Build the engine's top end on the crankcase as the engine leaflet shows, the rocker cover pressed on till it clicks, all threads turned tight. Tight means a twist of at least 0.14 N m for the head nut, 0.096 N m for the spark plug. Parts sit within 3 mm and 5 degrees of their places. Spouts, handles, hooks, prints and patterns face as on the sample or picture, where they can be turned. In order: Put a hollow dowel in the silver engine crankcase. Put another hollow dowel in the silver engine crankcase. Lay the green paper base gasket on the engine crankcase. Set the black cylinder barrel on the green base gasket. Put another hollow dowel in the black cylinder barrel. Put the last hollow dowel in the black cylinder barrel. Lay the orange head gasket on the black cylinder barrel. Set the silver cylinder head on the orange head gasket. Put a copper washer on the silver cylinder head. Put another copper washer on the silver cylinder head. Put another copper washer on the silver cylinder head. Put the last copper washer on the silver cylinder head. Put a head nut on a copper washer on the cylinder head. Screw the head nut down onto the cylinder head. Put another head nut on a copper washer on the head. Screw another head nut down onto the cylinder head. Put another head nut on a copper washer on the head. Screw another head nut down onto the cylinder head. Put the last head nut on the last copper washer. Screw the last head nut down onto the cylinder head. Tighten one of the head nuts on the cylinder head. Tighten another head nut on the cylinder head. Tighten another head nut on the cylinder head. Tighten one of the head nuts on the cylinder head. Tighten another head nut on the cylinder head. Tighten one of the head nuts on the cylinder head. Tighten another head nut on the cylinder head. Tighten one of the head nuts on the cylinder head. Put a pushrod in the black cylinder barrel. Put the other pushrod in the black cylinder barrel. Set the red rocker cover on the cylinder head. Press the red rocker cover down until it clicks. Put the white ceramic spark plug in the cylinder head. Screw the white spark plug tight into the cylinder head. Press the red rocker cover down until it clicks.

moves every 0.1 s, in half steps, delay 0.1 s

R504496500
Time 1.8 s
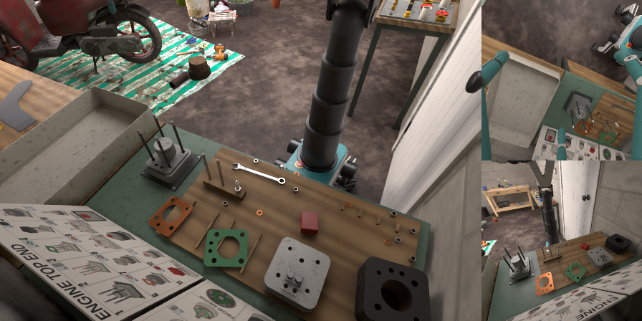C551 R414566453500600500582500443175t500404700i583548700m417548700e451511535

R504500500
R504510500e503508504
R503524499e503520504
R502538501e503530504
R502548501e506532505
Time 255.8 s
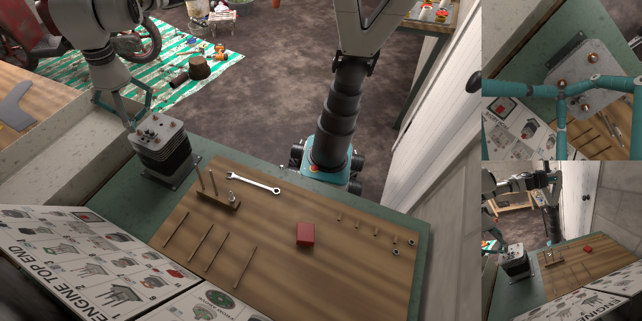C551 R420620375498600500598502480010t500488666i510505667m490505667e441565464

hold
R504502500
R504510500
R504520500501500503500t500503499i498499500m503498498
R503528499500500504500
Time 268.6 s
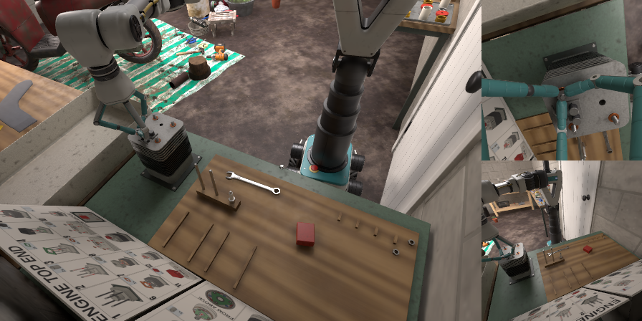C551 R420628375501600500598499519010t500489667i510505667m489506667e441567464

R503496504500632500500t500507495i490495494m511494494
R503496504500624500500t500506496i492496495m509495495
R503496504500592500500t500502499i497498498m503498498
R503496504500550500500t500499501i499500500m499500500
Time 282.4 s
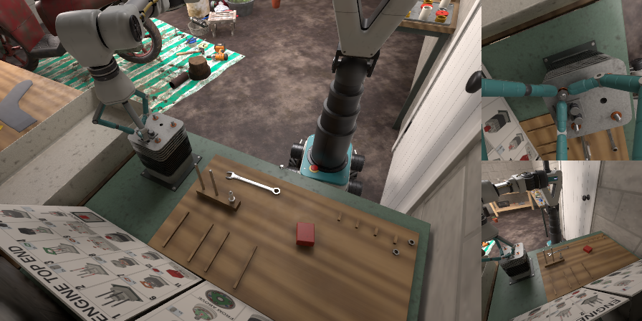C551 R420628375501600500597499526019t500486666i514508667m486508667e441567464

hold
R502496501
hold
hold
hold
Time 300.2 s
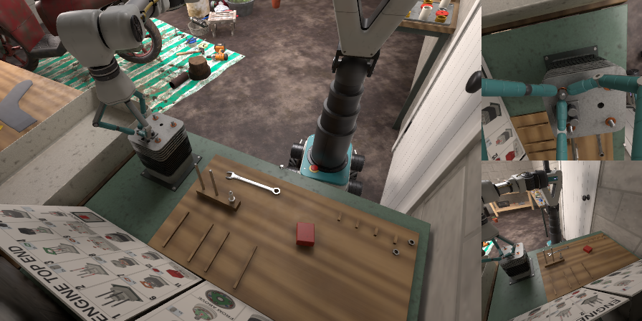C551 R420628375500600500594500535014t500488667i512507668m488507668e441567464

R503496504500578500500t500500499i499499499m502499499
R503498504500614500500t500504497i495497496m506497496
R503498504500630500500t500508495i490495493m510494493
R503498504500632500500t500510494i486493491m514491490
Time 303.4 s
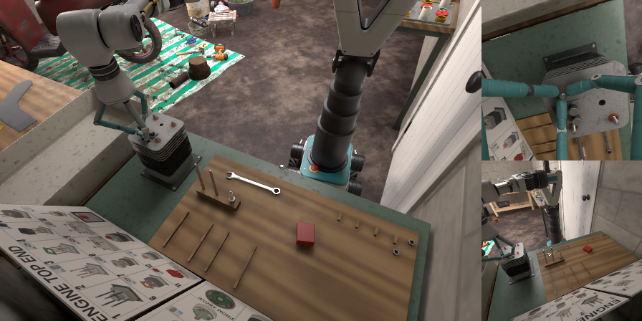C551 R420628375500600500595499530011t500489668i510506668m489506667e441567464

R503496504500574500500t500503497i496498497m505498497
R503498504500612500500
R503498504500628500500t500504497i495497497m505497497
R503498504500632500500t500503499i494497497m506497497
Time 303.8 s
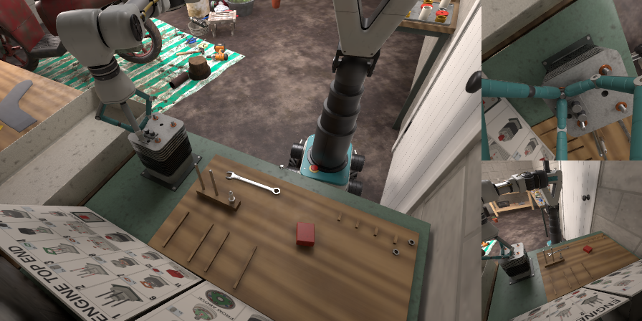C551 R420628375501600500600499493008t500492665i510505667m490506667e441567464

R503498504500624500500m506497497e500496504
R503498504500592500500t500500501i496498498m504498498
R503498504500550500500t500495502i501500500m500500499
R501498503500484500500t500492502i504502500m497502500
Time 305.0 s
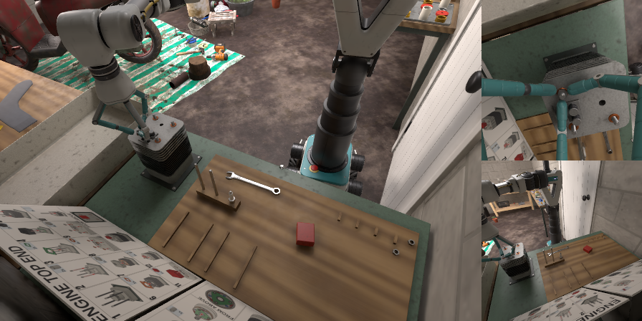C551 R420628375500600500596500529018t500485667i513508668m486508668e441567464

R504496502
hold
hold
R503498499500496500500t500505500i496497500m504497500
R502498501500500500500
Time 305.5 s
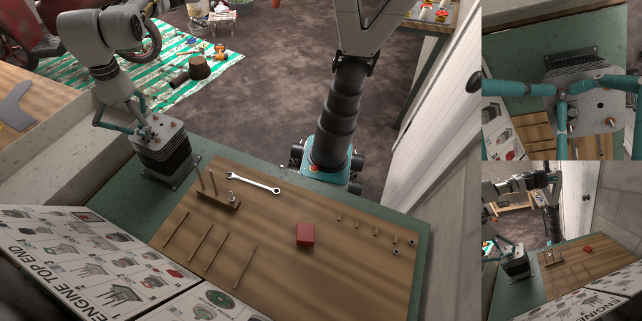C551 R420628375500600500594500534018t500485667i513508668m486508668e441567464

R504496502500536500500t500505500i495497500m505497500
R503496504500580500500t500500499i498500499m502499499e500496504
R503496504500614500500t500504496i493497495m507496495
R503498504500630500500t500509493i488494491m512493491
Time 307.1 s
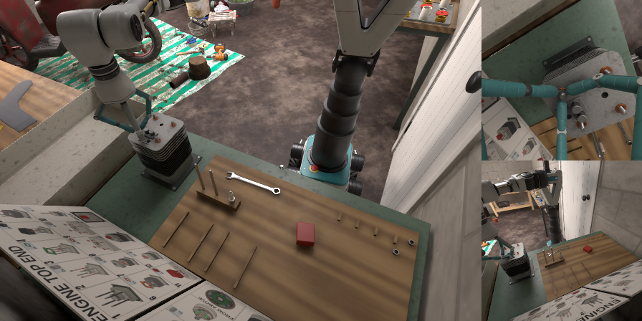C551 R420628375500600500599500513015t500487666i512507667m487507668e441566464

R502496501500516500500t500501500i499500500m501500500
R503496504500574500500t500502498i497498497m504498497
R503498504500612500500t500502498i496498497
R503498504500628500500t500504498i495497497m505496497
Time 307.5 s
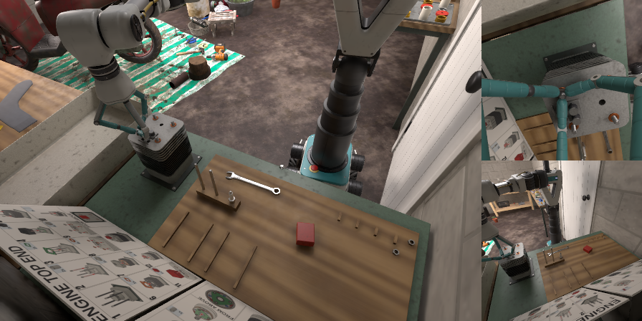C551 R420628375500600500598500519010t500490667i510506667m490507668e441567464

R503498504500632500500i494497497m506496497
R503496504500624500500i495498498m505497498
R503498504500592500500t500499500i499499499m502499499e499494502
R503498504500550500500t500498500i501500500m500501500
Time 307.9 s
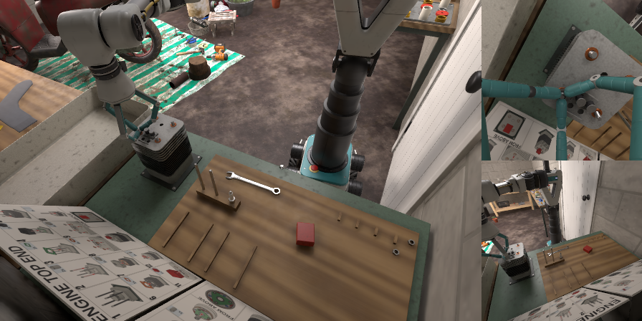C551 R420628375500600500587500450007t500492665i509505667m490506667e441567464

R501498503500484500500t500497500i502501500m499501500
R502498501500426500500t500497500i503501500m498501500
R502498501500388500500t500497500i503501500m497501500
R503496499500372500500
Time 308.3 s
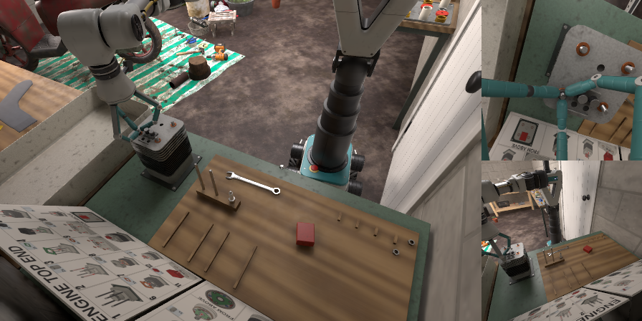C551 R420628375500600500584500445012t500489665i511506667m489507667e441566465

R503496499500368500500t500498501m499501500
R504496497500376500500t500501502i498500501m502499500
R503496499500408500500t500503502i496499501m504498500
R503496499500450500500t500504501
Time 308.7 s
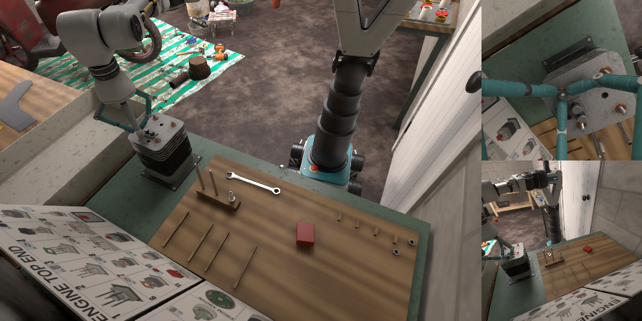C551 R420628375500600500599500513016t500487666i513507667m487508667e441567464

R504496502500516500500t500503500i496498500m504498500
R503498504499574502500t500502498i497498497m503498498
R503498504499614502500t500503497i496497496m504497497
R503498504500630500500t500502498i495498496e500494504
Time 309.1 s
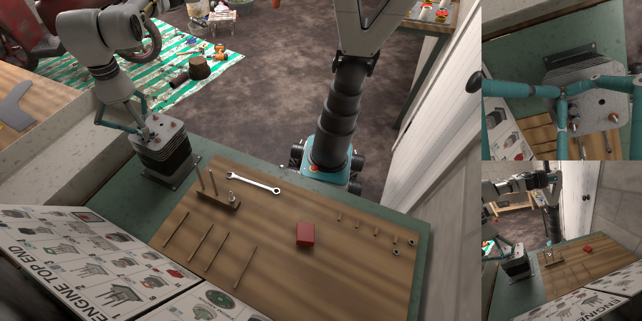C551 R420628375500600500598500519009t500491667i510505668m490506668e441567464

R503498504500632500500t500502499m505497497
R503498504500622500500i496498498m504497498
R503498504500592500500t500501500i498500499m501499499
R503498504500550500500t500499500i500501500m499499500
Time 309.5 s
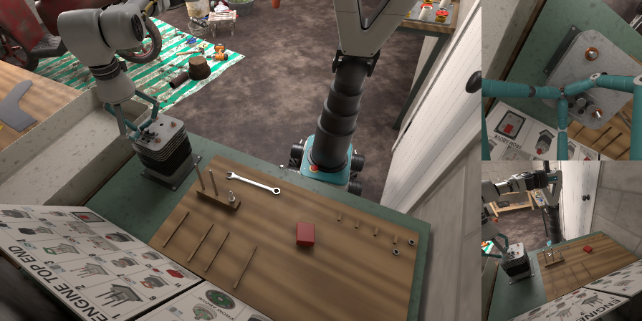C551 R420628375500600500587500450009t500492665i511504667m490508667e441566465

R502498501500484500500t500498500i500502500m499499500
R502498501500426500500t500497500i502502500m498500500
R501498498500388500500t500497500i503502500m497501500
R503496499500372500500
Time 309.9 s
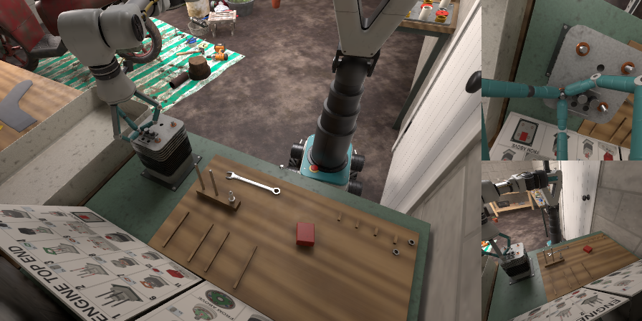C551 R420628375500600500584500445011t500490665i511505667m489507667e441566465

R503496499498368499500t500498500
R503496499500376500500t500497501m500499500
R503498499500412500500i500501500
Rt500498501
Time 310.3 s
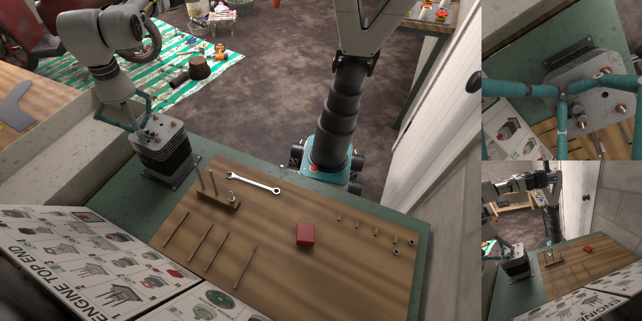C551 R420628375500600500599500513017t500487666i514507667m486508667e441567464

R504498500500480500500t500499501
R504496502
hold
hold
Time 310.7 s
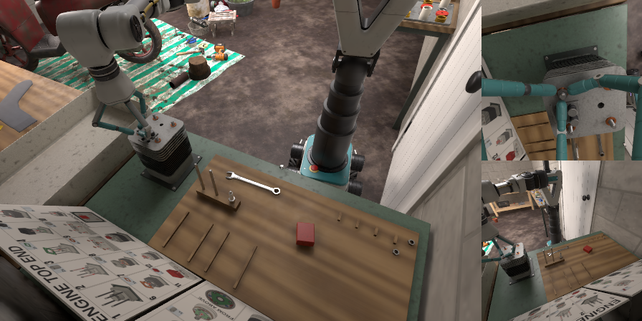C551 R420628375500600500594499534018t500485667i513508667m486507667e441567464

hold
R504496502499498502500t500505500i496498500m504498500
R504496502499500502500
R504498502500536500500t500505500i496498500m504498500
R503498504500580500500t500500499i499500500m501500500
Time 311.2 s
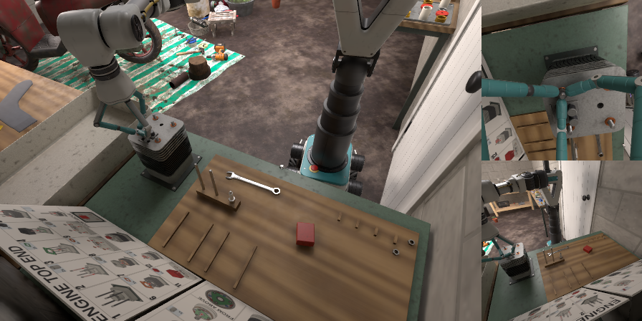C551 R420628375500600500594500534011t500489667i510506667m489506667e441567464

R501498503500614500500t500503498i496498497m504498497e499496497
R503498504500628500500
R503496504500630500500t500503499i496497498m504497498
R503498504500624500500i497498499m503497499
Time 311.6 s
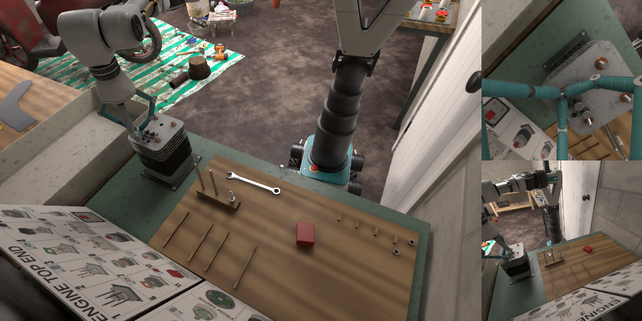C551 R420628375500600500597500475008t500492666i510505666m490507666e441567464

R501498503500592500500t500500501i498500499m501498499
R501498503500550500500t500499500i499502499m500499499
R502498501500484500500t500498500i500503500m499499499
R502498501500428500500t500497500i501503500m499500499
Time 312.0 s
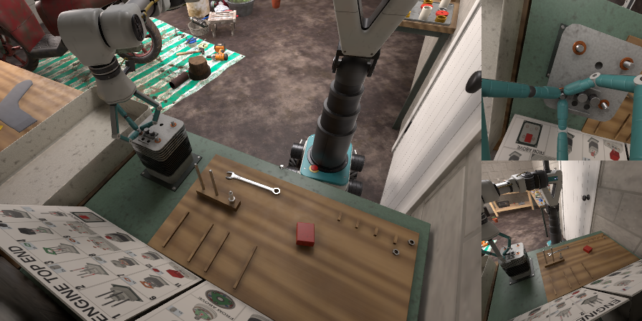C551 R420628375500600500575500434010t500491666i511505667m489508667e441567465

R503498499500388500500t500497500i502502500m498501500
R503496499500372500500t500496500
R503496499500368500500t500497501i501501500m499500501
R503496499500376500500t500497502e500498496
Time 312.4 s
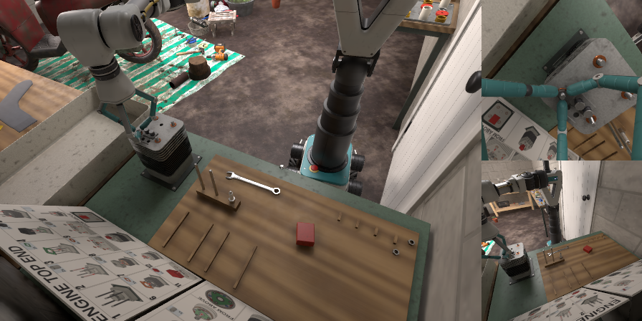C551 R420628375500600500599500486016t500487666i513507667m487508666e441567464

R503496499500412500500i501500501
hold
R504498500500480500500
hold
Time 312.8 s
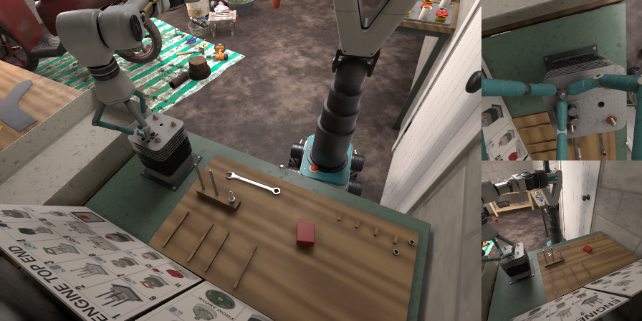C551 R420628375500600501595500533018t500485668i513507667m487508667e441567464

hold
hold
hold
R504478502
R507460499
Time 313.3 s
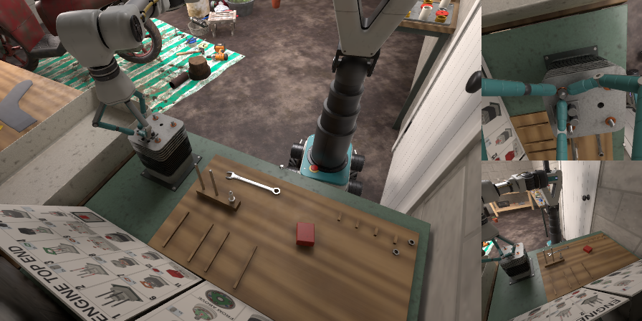C551 R420628375500600501594499534018t500485668i513507668m487508667e441567464

R533448488498504499500
R566450473500508500500t500498500i502501500m498501500
R600470460500514500500
R619490449500516500500i501501500
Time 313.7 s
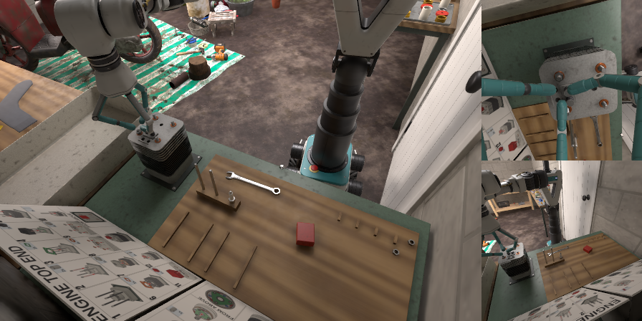C551 R426621372501600500595499532020t500484668i514508668m486508667e441566462

R630506446500516500500e504512454
R635514444500516500500
R635516444500518500500
R638518443500518500500
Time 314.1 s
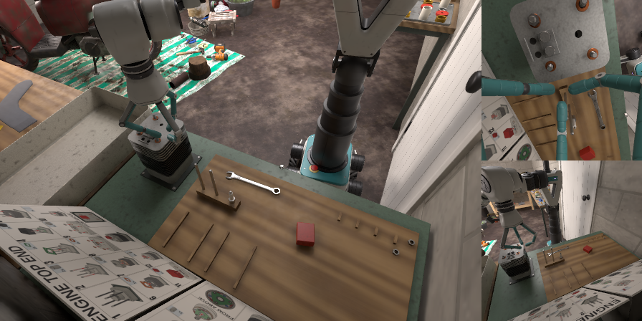C551 R446622363500600500597500523022t500483668i515509668m485509667e442568454

R635518444500518500500
R635518444500516500500
R635518444501516498500
R635518444499516497500e529522414
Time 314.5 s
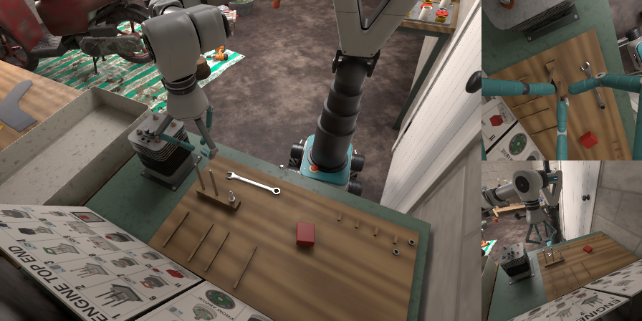C551 R468626353500600500599500513022t500483668i515509668m485509667e444572442

R635520444498518499500e535520412
R635520444498518499500
R635522444500518500500
R635526444500516500500e551516407
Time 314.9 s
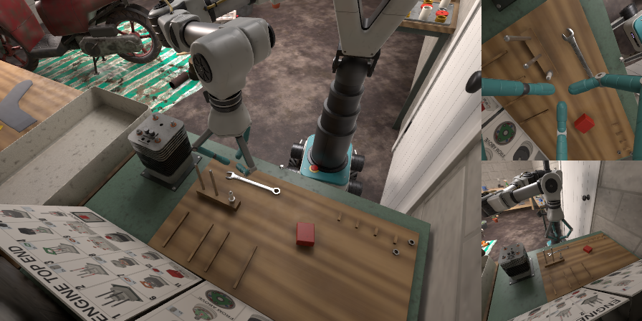C551 R489629344500600500600500503022t500483668i515509668m485509667e450575427

R633530443500516500500e552502410
R632532445498516499500e557502412
R632534445498518499500
R632536447498518499500
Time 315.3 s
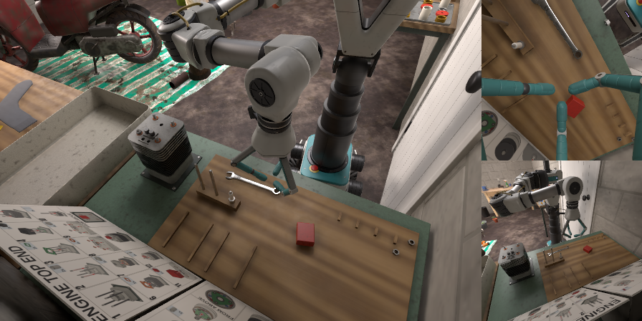C551 R511634334500600501600500494022t500483668i515509668m485509667e459577411

R632538447498518499500
R632540447500516500500
R630540446500516500500
R630540446500516500500
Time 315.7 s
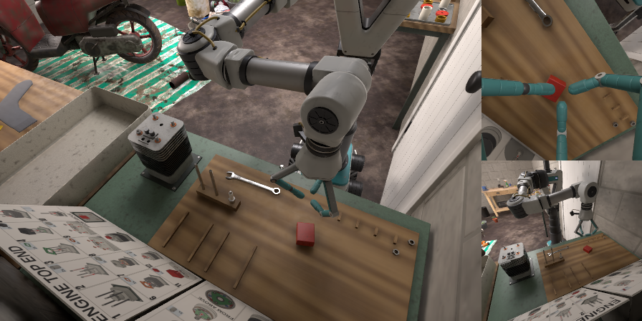C551 R531641325500600501599500484022t500483668i515509668m485509667e472581396

R630542446498518499500
R632542447497518501500e605518437
R632540447497518501500
R630540446497516501500
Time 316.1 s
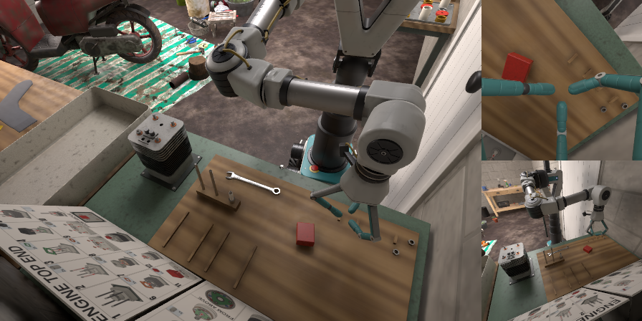C551 R552648316500600501597500475022t500483668i515509668m485509667e488585384

R627540447498516499500
R623540449498516499500
R603532459498514499500
R579522469498510499500
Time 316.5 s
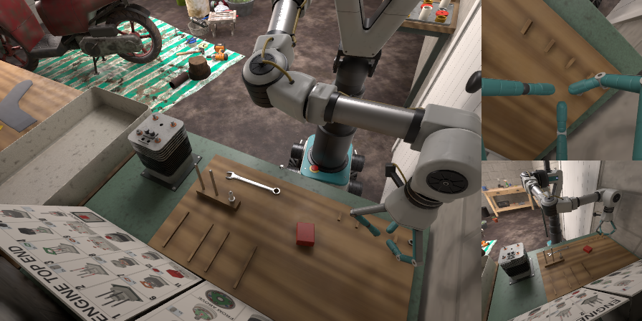C551 R572655307500600501594500466022t500483668i515509668m485509667e508587376

R545512483
hold
hold
hold
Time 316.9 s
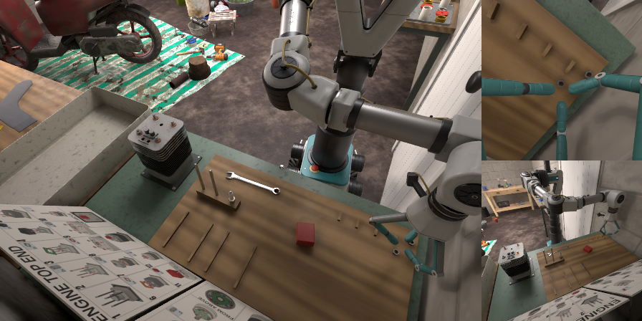C551 R580657304500600501593500463022t500483668i515509668m485509667e519588373

R504498502
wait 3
R502500501
hold
hold
R502514501499502502500
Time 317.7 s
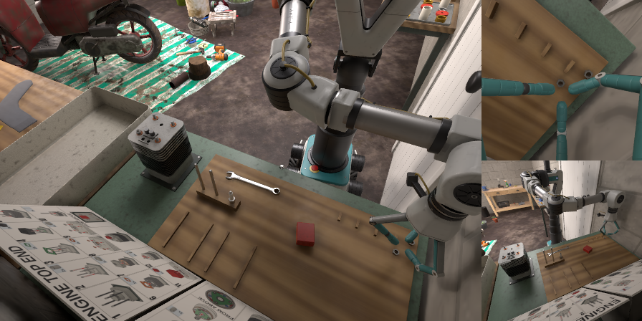C551 R580658304501600500593500463022t500483668i515509668m485509667e519588373

R500530500
R500548500499504502500
R498554499
R500550500
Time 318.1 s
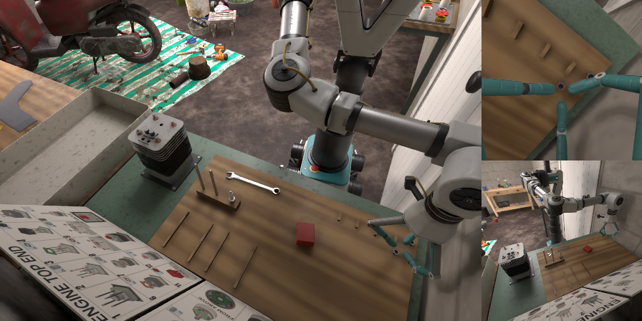C551 R580662304500600500592500462022t500483668i515509668m485509667e520590374

R502538501
hold
R502508501
hold
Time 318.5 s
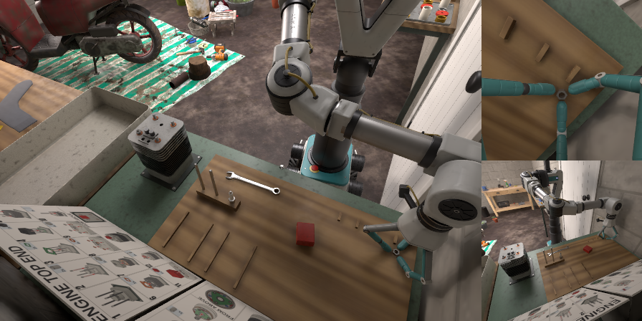C551 R579668303500600500592500461021t500483667i515509668m485509667e521593374

Rt500502501i497499500m502499500
Rt500504501i496498500m504498500
Ri496497500
Rt500504501i496498500m504498500
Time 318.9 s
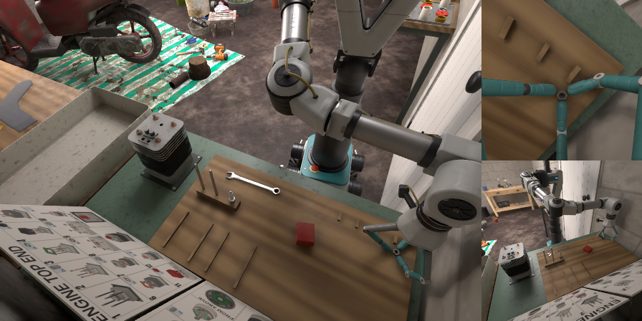C551 R579669303500600500592500461017t500486667i513508667m487508667e521593374

Rt500501500i497498499m502499499
Rt500502499i496498498m503498498
Ri497498498
Rt500503500m503498499
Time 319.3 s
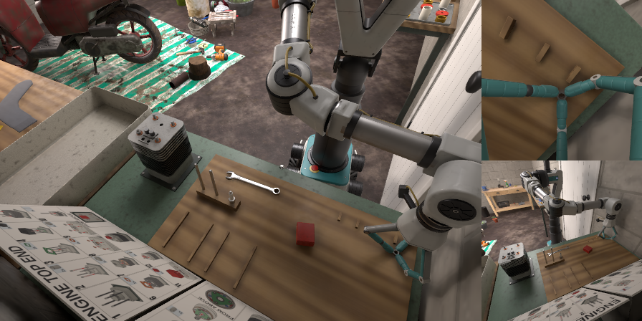C551 R579669303500600500592500461010t500489666i510505667m490506667e521593374

Rt500502500i497498499
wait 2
R504494502e497492496
R503486504
R501472503
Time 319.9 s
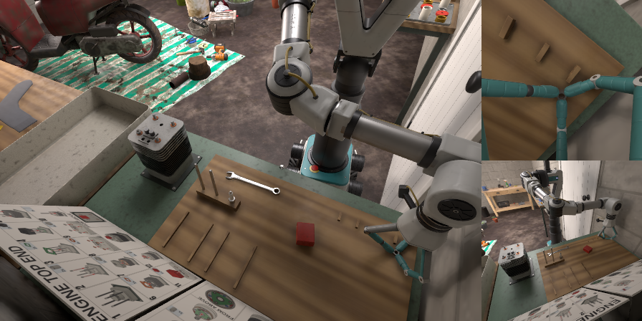C551 R579669303500600500592500461010t500489666i509505667m490506667e521593374

R499456502m503498498
R490442506500498500500
R475434514500496500500
R451440524500494500500m503499499
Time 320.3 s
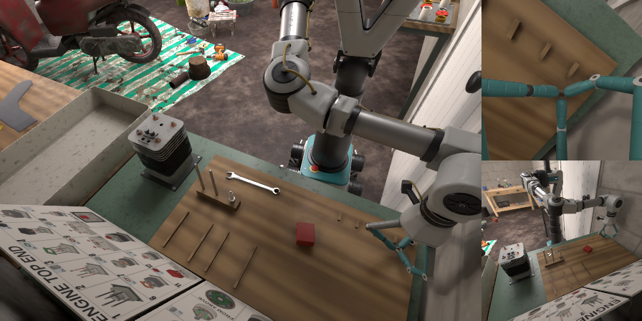C551 R579663304500600500592500461010t500489667i509505667m490505667e519590374

R431452532500492500500
R420462537502490501500
R414468539502488501500
R413470540502488501500e414486532
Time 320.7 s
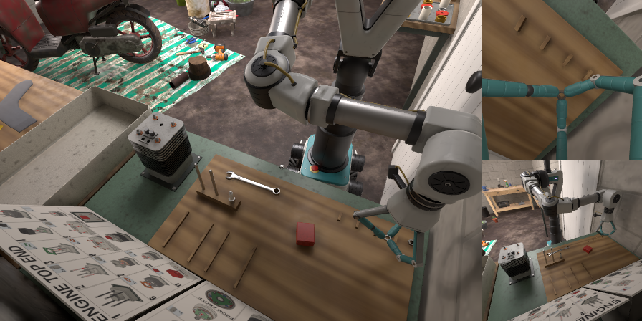C551 R570655308500600499594500465010t500489667i509505667m490506667e507588376

R413470540502490501500
R413470540502490501500
R413470540502490501500
R413470540500488500500
